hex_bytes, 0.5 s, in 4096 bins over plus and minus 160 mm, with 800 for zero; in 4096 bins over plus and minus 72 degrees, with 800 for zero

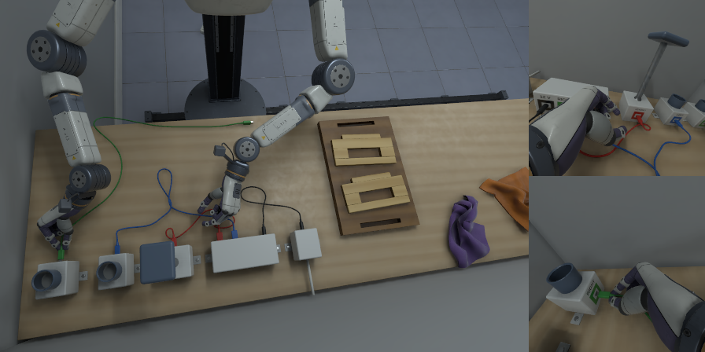R -450 877 50, 4 64 -77, -100 2 -4, 0, tips 15 39 124, 17 54 126, 6 44 64, -11 43 57, -22 41 52. L -67 823 130, -72 56 -41, -38 18 91, 12, tips 15 -27 124, 15 -67 125, 6 -43 74, -10 -40 66, -22 -40 59. Base. Camera 907, 12 95 29, 99 -13 0

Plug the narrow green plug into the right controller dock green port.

8387E6827800800800FFF800800800800800800800800800800800800800800800800800800800800800DF6800800800800800800800800800800800800800800800800800800
